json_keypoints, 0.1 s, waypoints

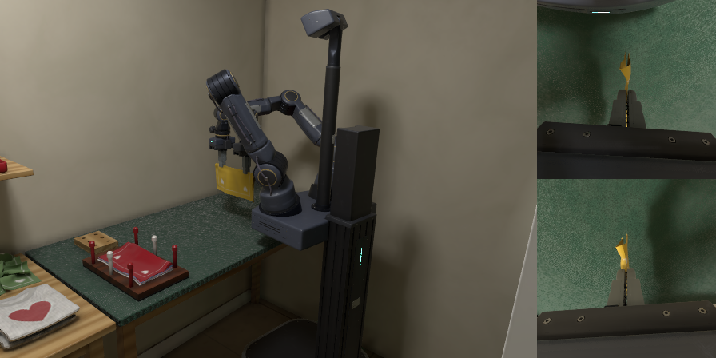R 455 126 253, 0 0 -100, 0 -100 0, 2. L 294 122 256, 0 0 -100, 0 100 0, 2. Base. Camera -951 1183 680, 70 -67 -27, -68 -73 4
{"right": {"points": [455.2, 126.2, 373.3, 455.1, 136.8, 253.3, 455.1, 115.0, 253.3]}, "left": {"points": [293.7, 121.5, 375.7, 293.9, 132.7, 255.7, 293.9, 110.9, 255.6]}, "base": [0.0, 0.0, 0.000]}

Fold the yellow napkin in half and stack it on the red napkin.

{"right": {"points": [455.6, 123.7, 373.4, 455.7, 133.6, 253.4, 455.7, 113.3, 253.5]}, "left": {"points": [294.9, 118.7, 375.8, 294.0, 129.3, 255.9, 294.1, 109.3, 255.8]}, "base": [-1.9, 10.5, 0.004]}
